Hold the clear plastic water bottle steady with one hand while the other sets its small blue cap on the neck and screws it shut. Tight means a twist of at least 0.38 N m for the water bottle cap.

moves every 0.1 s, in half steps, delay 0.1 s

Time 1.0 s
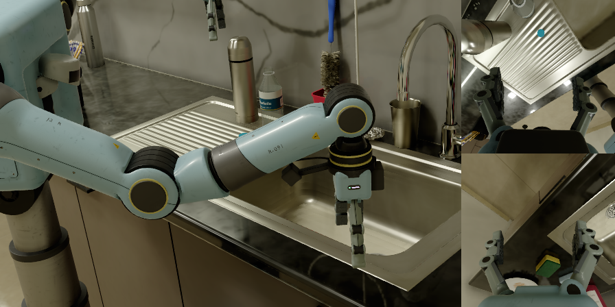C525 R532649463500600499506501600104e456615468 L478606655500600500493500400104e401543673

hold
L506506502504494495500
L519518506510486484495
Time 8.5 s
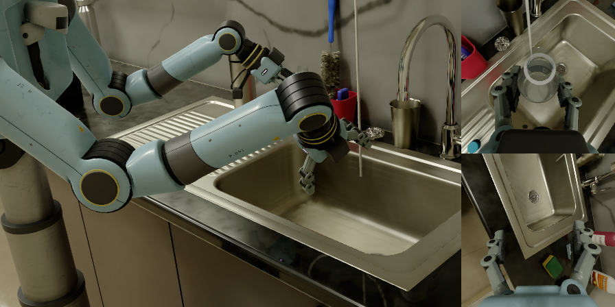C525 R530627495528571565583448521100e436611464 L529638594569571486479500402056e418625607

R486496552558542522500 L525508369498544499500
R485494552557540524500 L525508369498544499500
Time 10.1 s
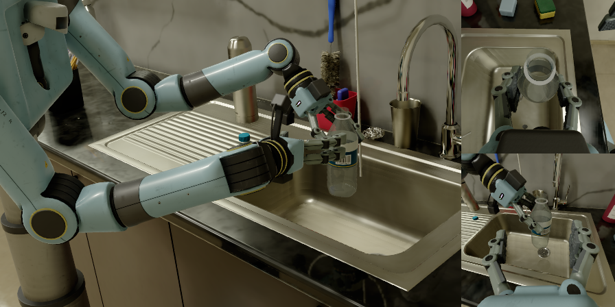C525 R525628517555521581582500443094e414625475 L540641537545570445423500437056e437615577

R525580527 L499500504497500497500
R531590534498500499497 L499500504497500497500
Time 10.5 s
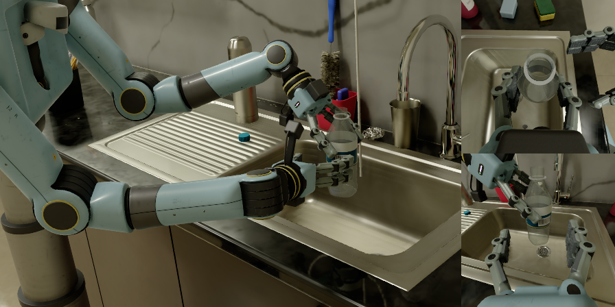C525 R530643523555521581583500444088e418623478 L540641537546569444423500437056e436615578

R535550548
R533534545497500501495
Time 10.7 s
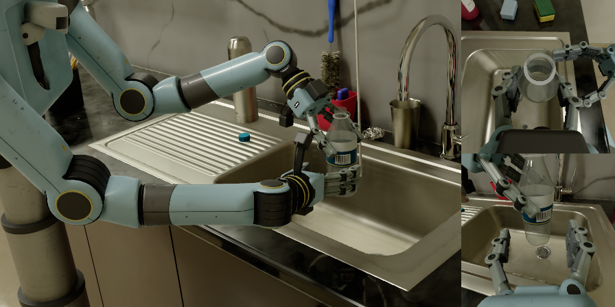C525 R535650529555520581583500444088e426619481 L540641537547568443423500437056e436616578

R535522548
R533516547
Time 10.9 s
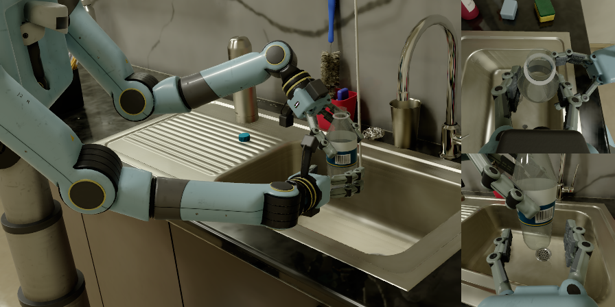C525 R538653534555521581583500444083e432614482 L540641537547568443423500437056e436616578

R530512544
R521508530
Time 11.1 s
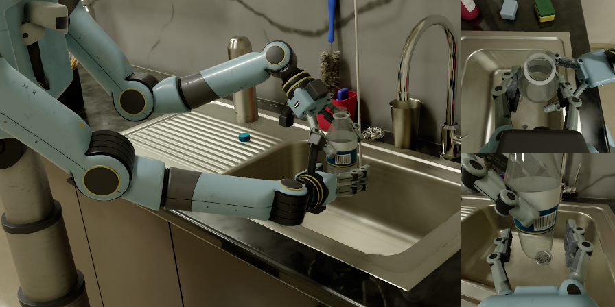C525 R541654538555521581583500444083e437610484 L540641537547568443423500437056e436616578

R510502514
hold
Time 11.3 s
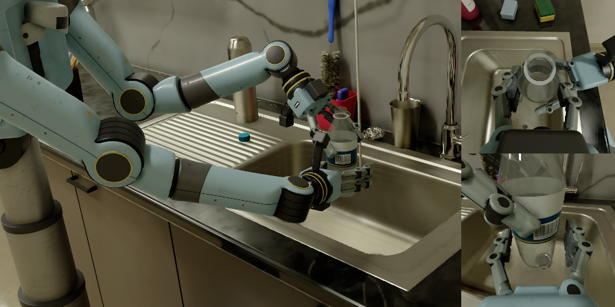C525 R542655540555521581583500444083e440607485 L540641537547568443423500437056e436616578

hold
R500498500500500500472
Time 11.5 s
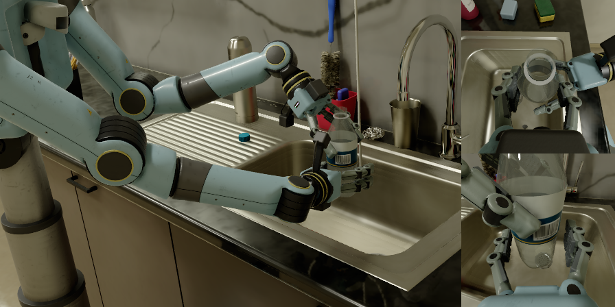C525 R542655540555521581583500444083e440607485 L540641537547568443423500437056e436616578

L499500502
hold
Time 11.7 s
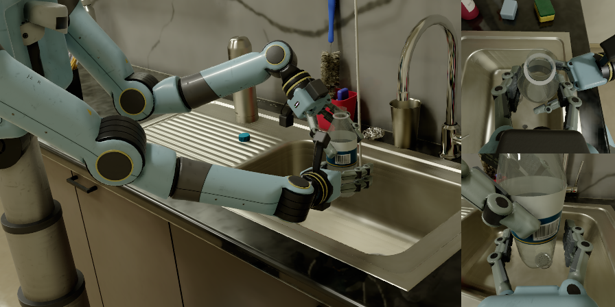C525 R543655540555521581583500444071e441606485 L540641537547568443423500437056e436616578

hold
hold
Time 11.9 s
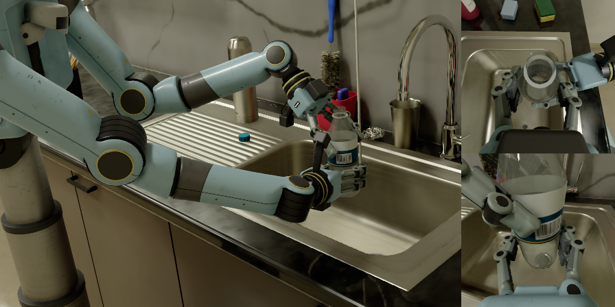C525 R542655540555522581583499444058e440607485 L540641537547568443423500436056e436616578

hold
L498500499500500500497
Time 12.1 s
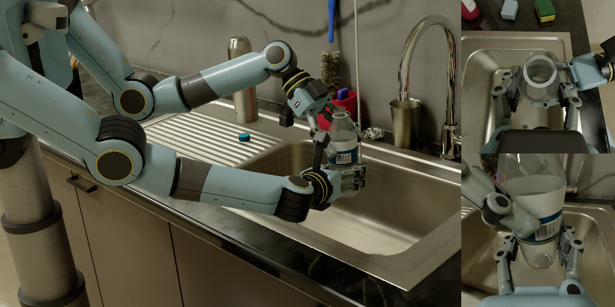C525 R542655540555522581583499444057e440607485 L540641537547568444423500436057e436616578

hold
hold
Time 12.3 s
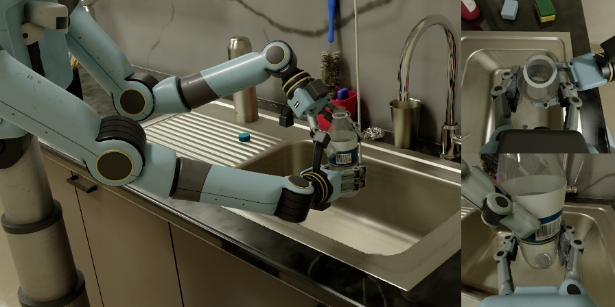C525 R542655540555521581583499444057e440607485 L540641537547568444423500436057e436616578

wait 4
R498496499
hold
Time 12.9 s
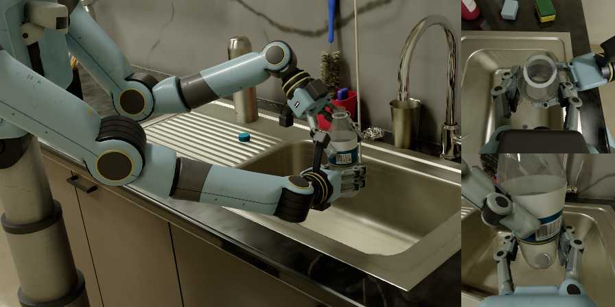C525 R542655540555522581583499444057e440607485 L540641537547568444423500436057e436616578

hold
R499496502
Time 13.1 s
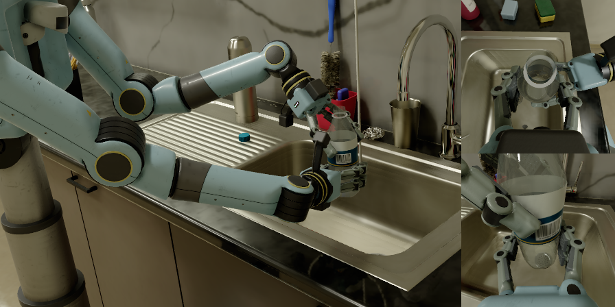C525 R542655540555522581583499444057e440607485 L540641537547568444423500436057e436616578

hold
hold
L498500499
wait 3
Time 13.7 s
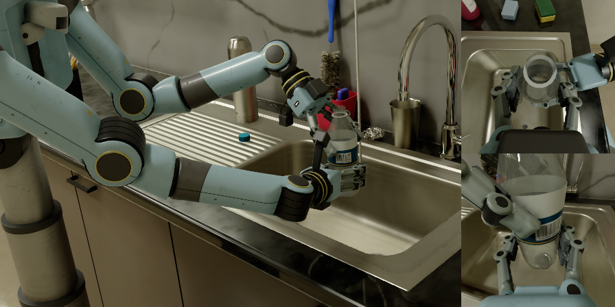C525 R542655540555521581583499444057e440607485 L540640537547568444423500436057e436616578

L498500499500500500527
hold
hold
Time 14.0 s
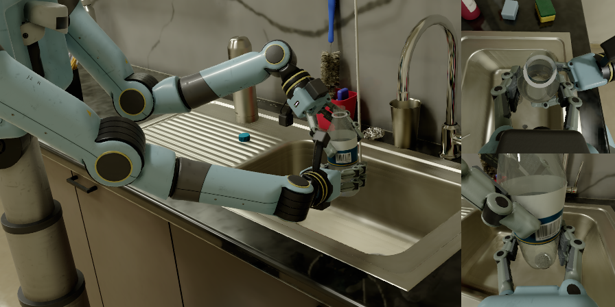C525 R542654540555521581583499444057e440607485 L540641537547568444423501436061e435616578

hold
hold
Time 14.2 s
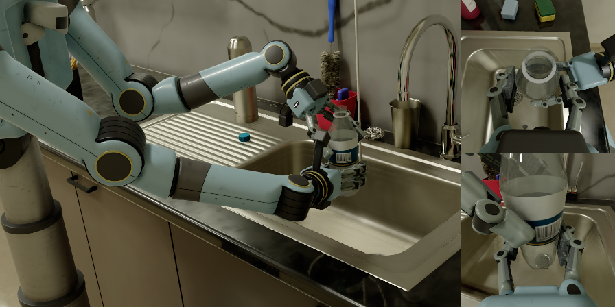C525 R542654540555521581583499444055e440607485 L540641537547568444423500436084e436616578

hold
hold
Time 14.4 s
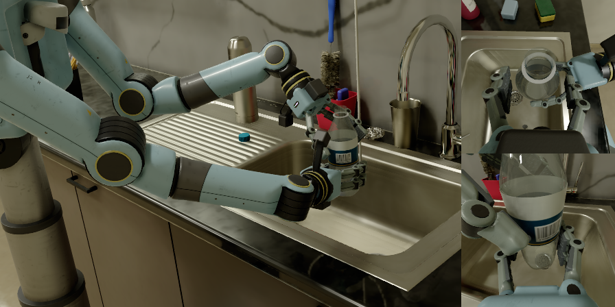C525 R542654540555521581583500444055e440607485 L540641537547568444423500436084e436616578

L492490512496492505500
R498500499500500500492 L480476527494482511495
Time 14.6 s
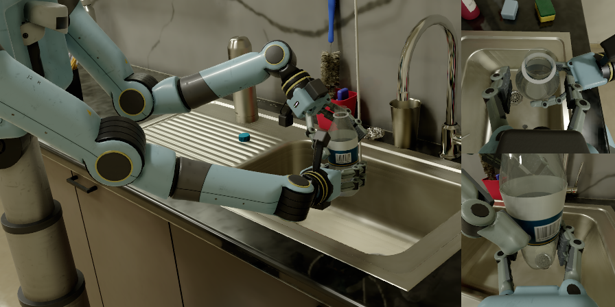C525 R542654540555521581583500444056e440607485 L540640537547568444423500436084e435616578

L461462554492464518500
L444456578488448523492
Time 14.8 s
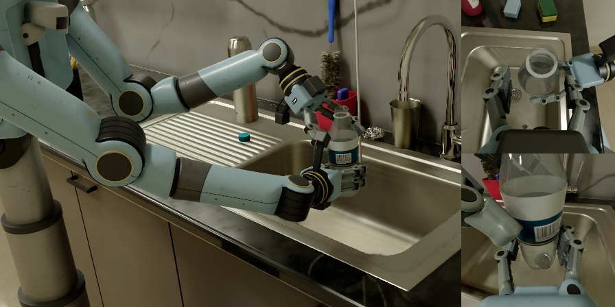C525 R542655540555521581583500444055e440607485 L537638541548569446429495430080e432618579

L436470601487432527500
L438492614486424529497
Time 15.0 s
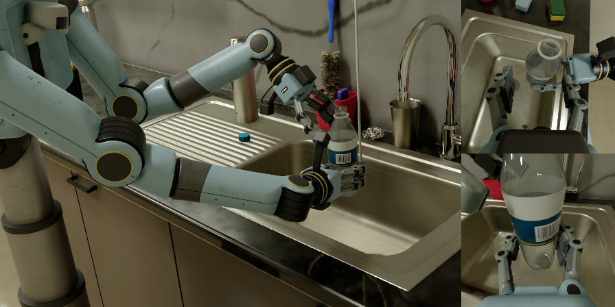C525 R542655540555521581583500444052e440607485 L531633550553571453445486418076e426622582

L448518622485420526500
L456536624486420523497
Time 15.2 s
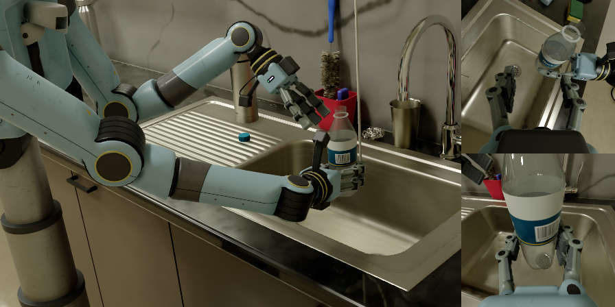C525 R542654540555521581583500444051e440607485 L525633561557574464471478407072e420625587

R500500500500500500507 L460548626486420523500
L462548626485420525497
